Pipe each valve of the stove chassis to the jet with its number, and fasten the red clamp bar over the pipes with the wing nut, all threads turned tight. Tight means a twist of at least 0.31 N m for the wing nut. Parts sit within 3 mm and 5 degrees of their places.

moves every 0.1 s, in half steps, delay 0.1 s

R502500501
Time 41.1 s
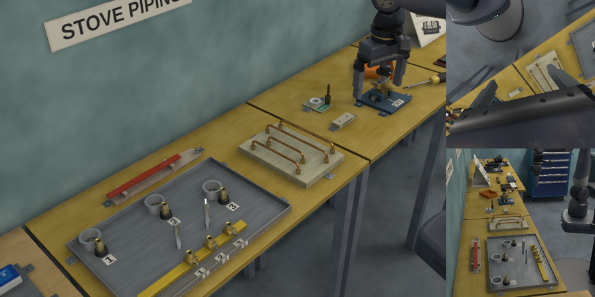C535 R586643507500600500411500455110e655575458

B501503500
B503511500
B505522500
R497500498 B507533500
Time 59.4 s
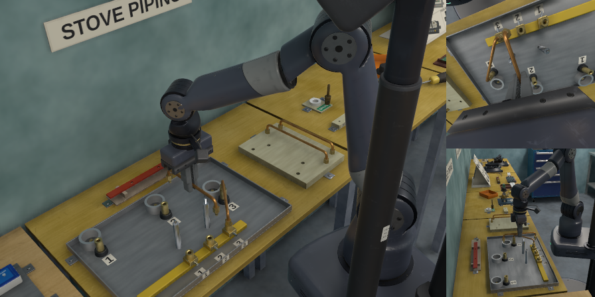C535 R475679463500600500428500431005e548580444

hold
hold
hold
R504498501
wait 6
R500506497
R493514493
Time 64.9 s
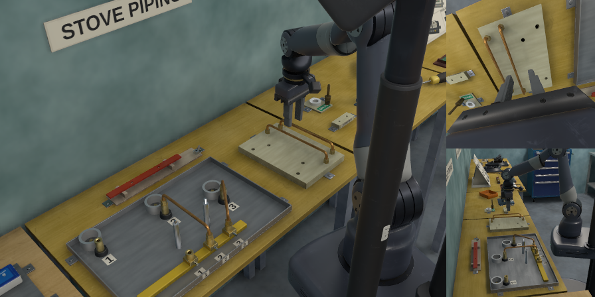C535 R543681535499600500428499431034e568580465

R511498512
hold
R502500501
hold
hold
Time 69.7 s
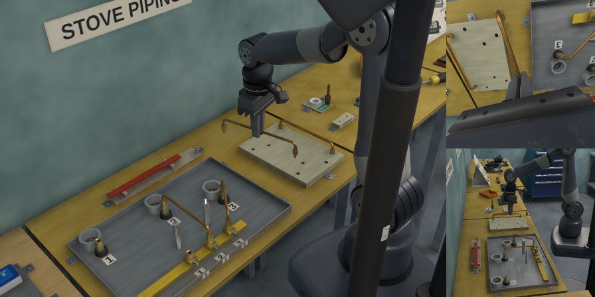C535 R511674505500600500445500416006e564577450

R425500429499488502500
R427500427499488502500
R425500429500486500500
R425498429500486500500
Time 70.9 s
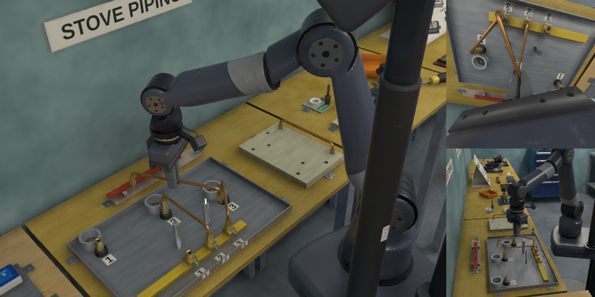C535 R464674460500600500470500404006e543582444

R439512438500488500500
R451516451499490502500
R464514465499494502500
R479510481499496502500
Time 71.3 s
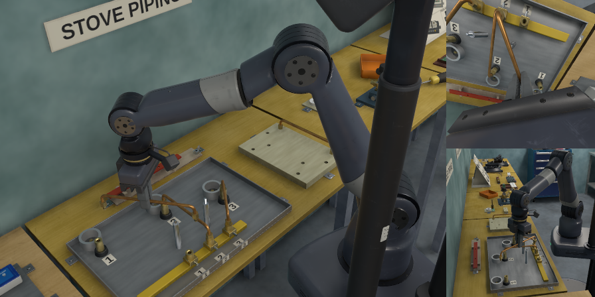C535 R451677447500600500478500402006e531588441

R491506491
hold
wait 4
R504498501
hold
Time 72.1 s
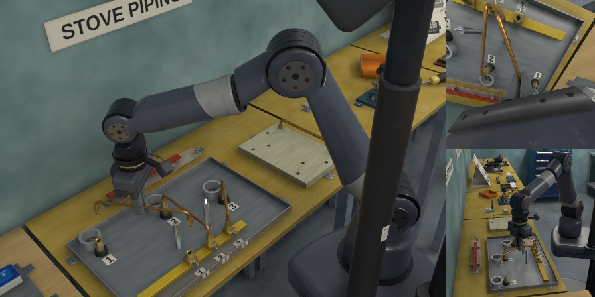C535 R449679445500600500479500402006e529589440

hold
R502498501
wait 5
R501504496
R501512488498500499500
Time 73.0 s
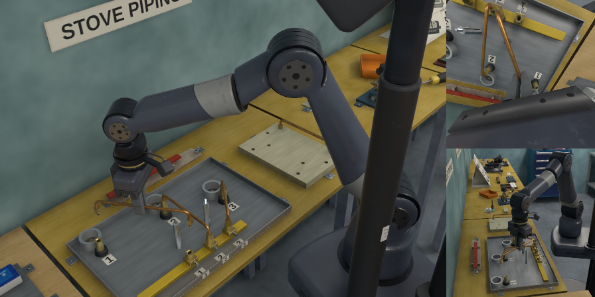C535 R449679446500600500479500402006e529589440

R498526479497500500500
R497534473497500500500
R498538474497500500500
R499536480
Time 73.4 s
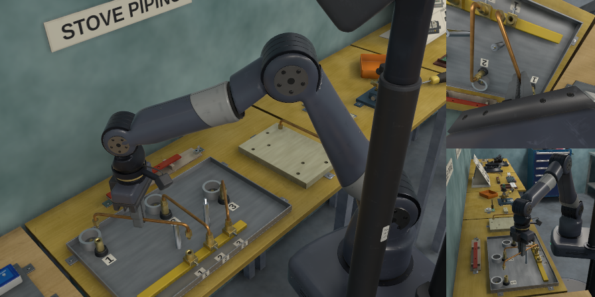C535 R448686440500600498479498402006e526591439

R501530488
R501526496
R503522500
R502516501
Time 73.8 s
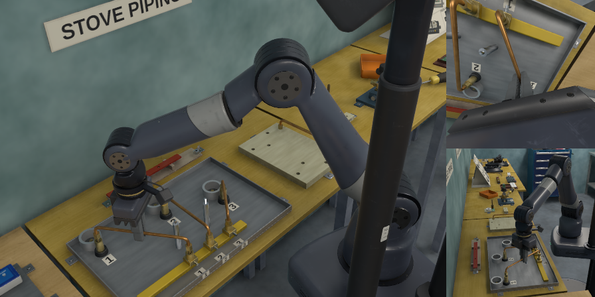C535 R448692438500600498479498402006e524593438

R502510501
R502506501
hold
hold
R502500501500500500512
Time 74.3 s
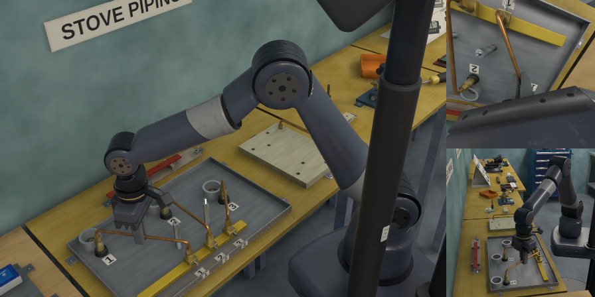C535 R448694439500600498479498402006e523594438

hold
hold
R503498500
hold
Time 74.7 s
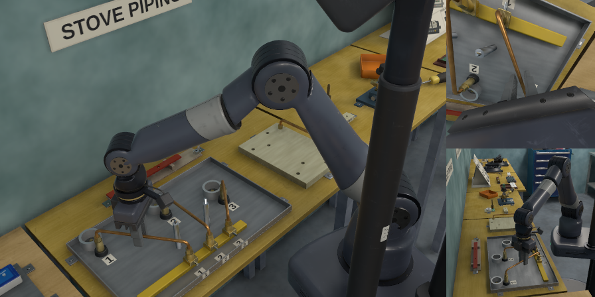C535 R448694438500600498479498402018e522594438

hold
R502498501
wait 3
R501478506500498500500
R500456514500494500522
R497448532502488501500
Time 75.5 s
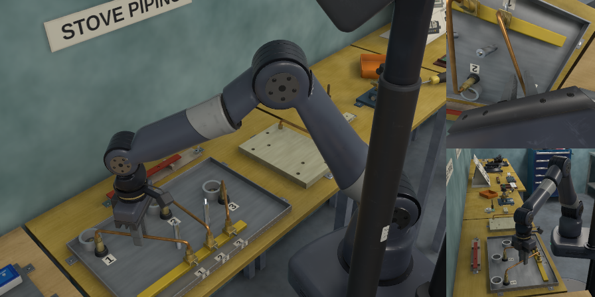C535 R447691439500600498481498402018e524592439

R493454551503482500500
R487466571503474500500
R484480586503468500500
R484492593503466500500
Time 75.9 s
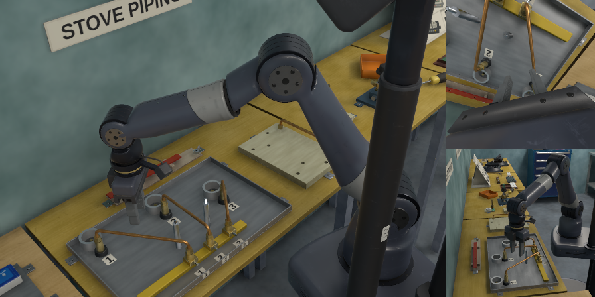C535 R445683450500600499493499400040e525592442

R483496598502464501500
R483498598500464500500
R482498599500464500500
R484502596502464501500
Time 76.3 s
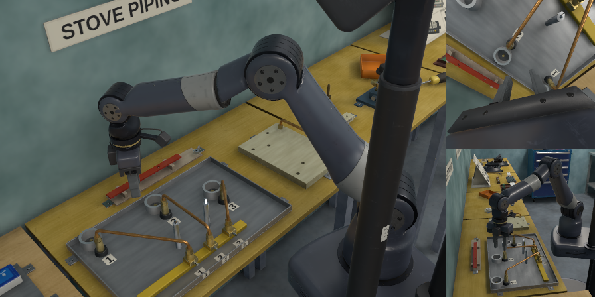C535 R441682473500600499523499403040e519599454

R484508593502464501500
R485522585500466500500
R488538577501466498500
R490554564502466501500
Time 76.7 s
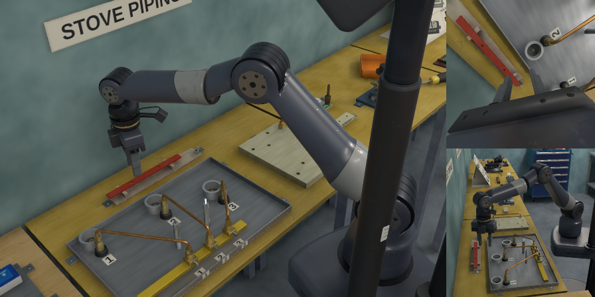C535 R437686493500600499548499412040e513608464

R492564550502466501500
R493556539502474501500
R496542527502482501500
R499526516502488501500
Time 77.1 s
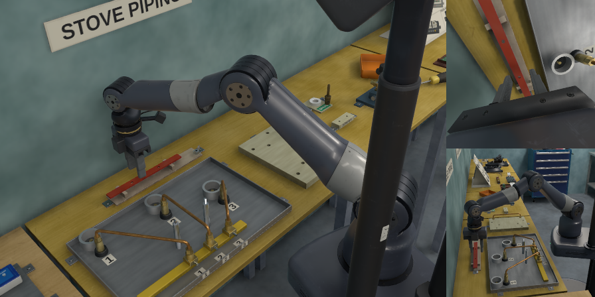C535 R435698504500600500566500425040e509616469

R501510506500494500500
R502500501
hold
hold
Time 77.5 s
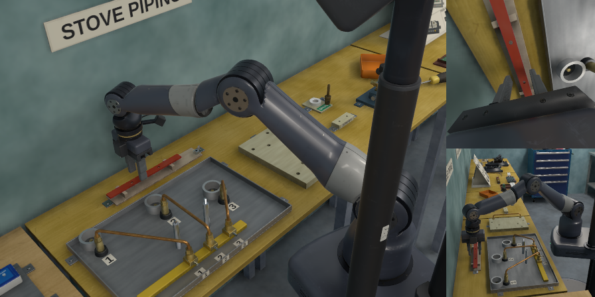C535 R435701505500600500570500428040e508617470

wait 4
R504498498
hold
hold
R501498498
hold
R503498500500500500492
R503500500
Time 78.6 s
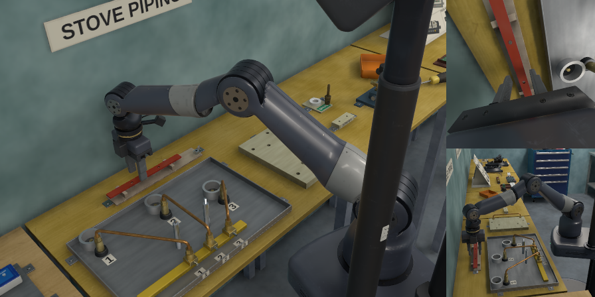C535 R435701505500600500569500428039e508617470

R503504500
R503510500
R503514500
R501516498
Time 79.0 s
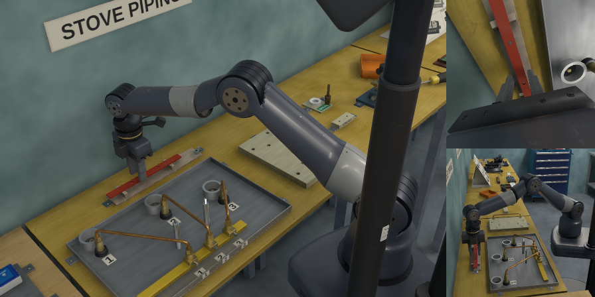C535 R435702505501600500569499428032e508618470

R502516497
R504512498
R503506500
hold
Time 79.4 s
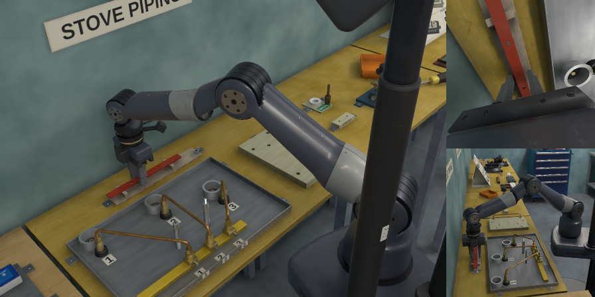C535 R435706505501600500569499428032e507619470

hold
hold
R503498500502498501468
hold
hold
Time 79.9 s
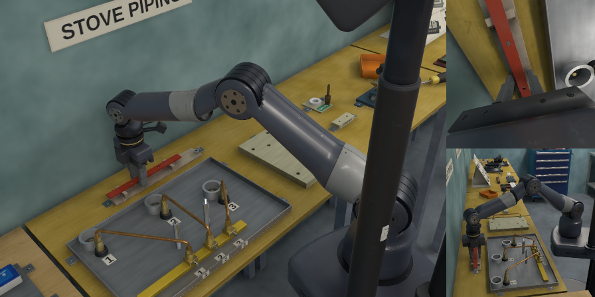C535 R435707505500600500570500429027e507619470

hold
hold
hold
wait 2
R502474497
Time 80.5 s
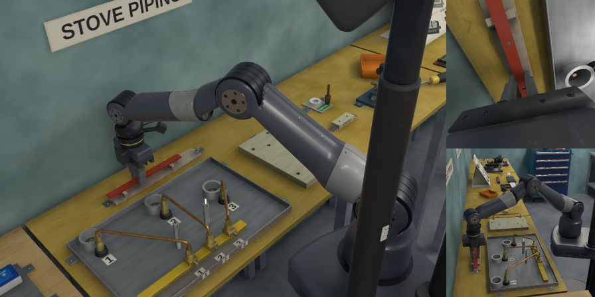C535 R435707505500600500570500429019e507619470

R503448495
R508426489
R515420481
R522422469
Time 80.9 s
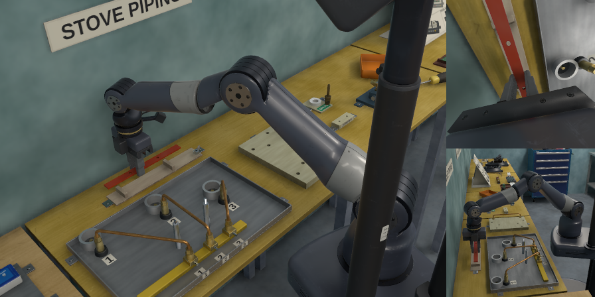C535 R436693502500600500570500429019e511612467

R530434457
R537452443
R545470432
R550486425
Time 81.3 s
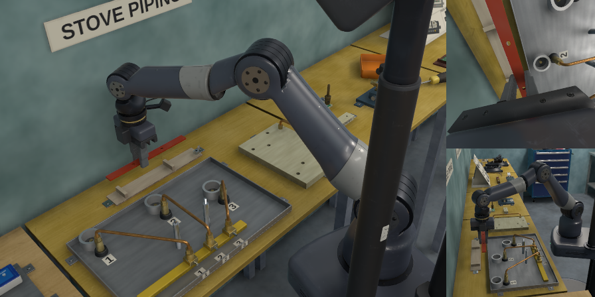C535 R443682491500600501570501429019e520600460

R552494419
R553498417
R554498416
R552498419
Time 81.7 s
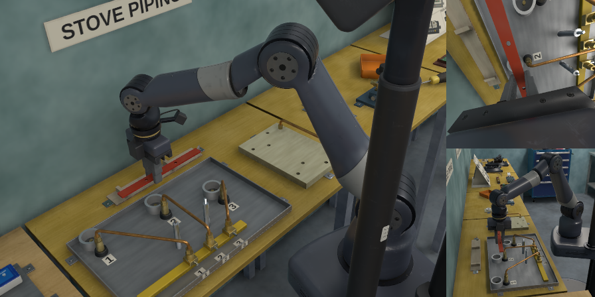C535 R454682473500600501570501429019e530590450

R548498424497500500500
R540500440
R531500456
R518500474
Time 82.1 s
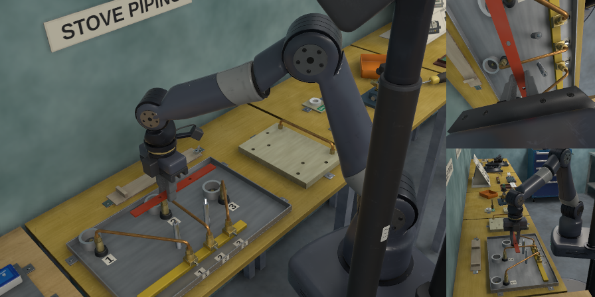C535 R463682459499600500570500429019e538585445

R509500487
R503498495
hold
hold
hold
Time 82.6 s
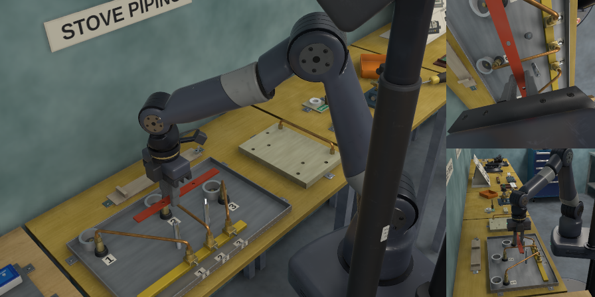C535 R464682457500600500570500429019e539584444

hold
hold
R500498503
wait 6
R508500496
R515500489501500498500
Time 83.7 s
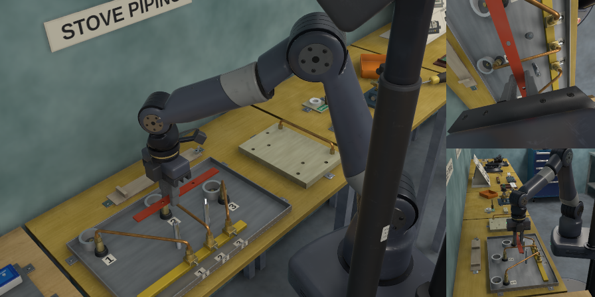C535 R463682458500600500570500429019e538584444

R522500479
R528502473
R527508475
R522512479
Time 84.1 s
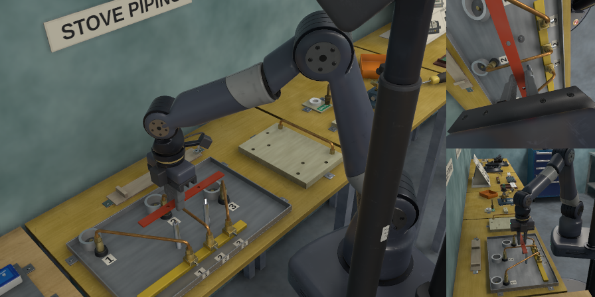C535 R468683453500600500570500429019e542582442

R514514488
R506516495
R503518500
R503520500
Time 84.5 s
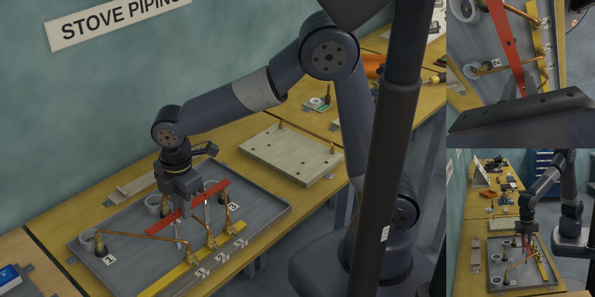C535 R470687450500600500570500429019e541583441

R503516500
R502512501
R502508501
R502506501
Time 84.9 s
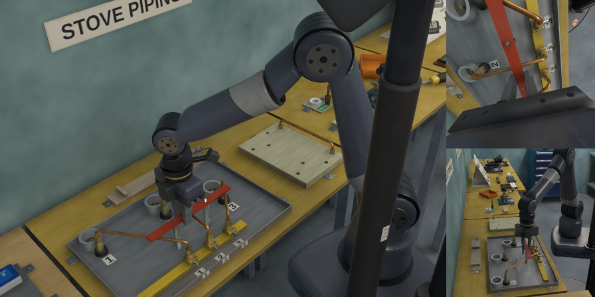C535 R470691450501600500570500429019e540583442

hold
hold
R503500500498500499511
hold
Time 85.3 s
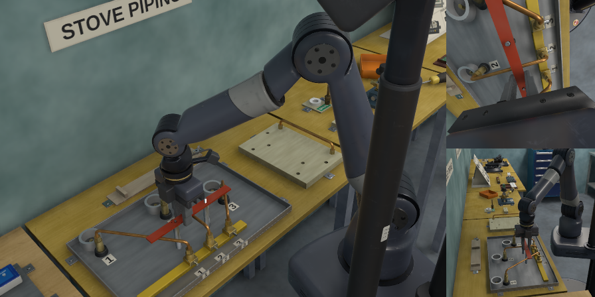C535 R470691450501600500570499429019e540584442

R502500501500500500500
hold
hold
hold
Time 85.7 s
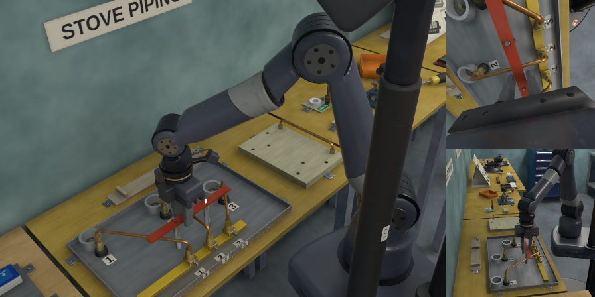C535 R470691450501600500570499429030e540584442

hold
hold
R503478509500498500500
R502460521500496500506
R503458541502494501500
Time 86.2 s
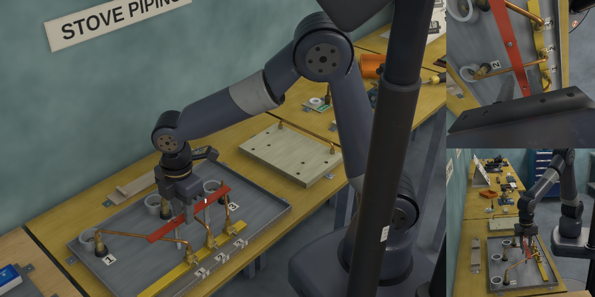C535 R470688452501600500571499429030e540583442

R504468564500492500500
R504478586499488502500
R503490600499484502500
R503496607500482500500
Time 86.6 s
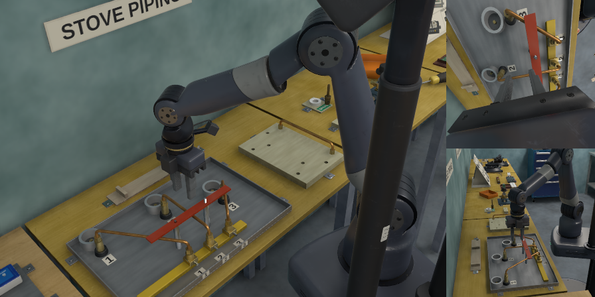C535 R471682470500600499577500436036e543583448

R503498607503484500500
R503498607503484500500
R505498608502484501500
R505498608500484500500
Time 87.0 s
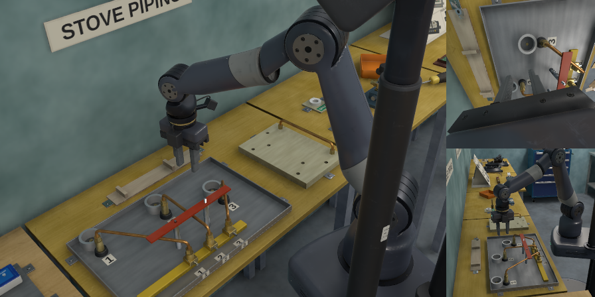C535 R471682494500600500585500447036e539586457

R504498606500484500500
R503502604502484501500
R504506603503482500500
R504520596503482500500
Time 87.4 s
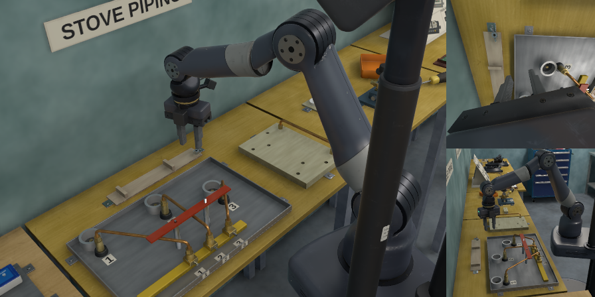C535 R472682514500600500590500456036e536591466

R504536586502484501500
R503554573500484500500
R503564558500486500500
R504562544502488501500
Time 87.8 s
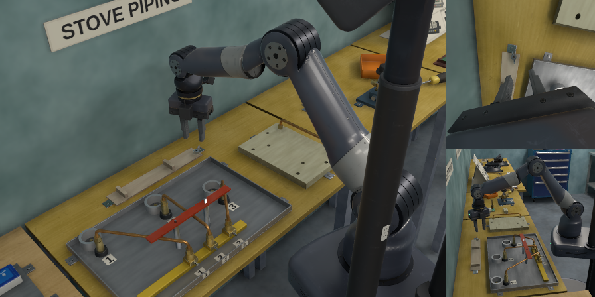C535 R472692532501600499595499468036e531600478

R503546531502492501500
R502528518502494501500
R503512507
hold
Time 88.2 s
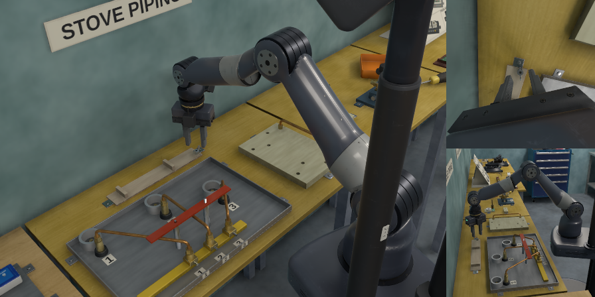C535 R472701538500600500597500474036e528606484

hold
R501498498
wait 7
R504500498500500500494
R502504497
R501510498
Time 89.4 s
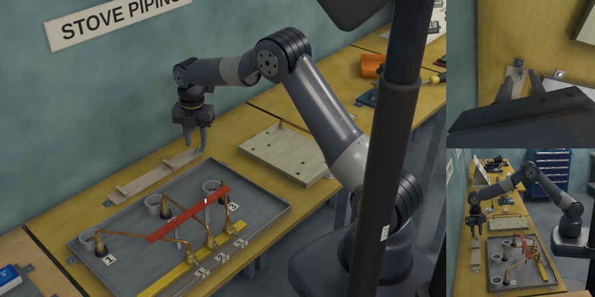C535 R472702538500600500597500474031e528606484

R501516498
R503518500500498500500
R501518498
R501514498
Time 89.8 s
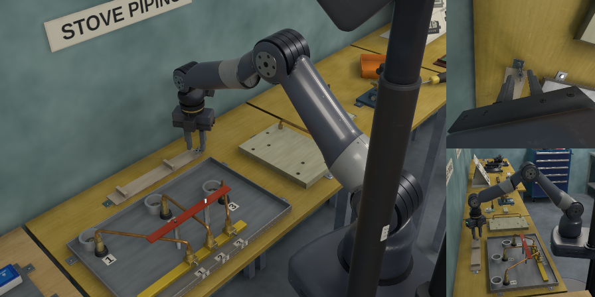C535 R472705538500600500597500475030e527608485

R501508498
hold
hold
R503498500
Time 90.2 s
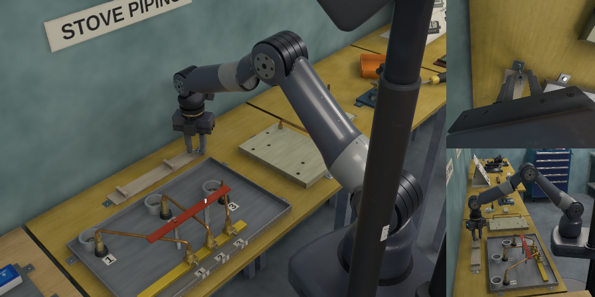C535 R472708538500600500597500475030e526609486

hold
R503498500500500500470
hold
hold
hold
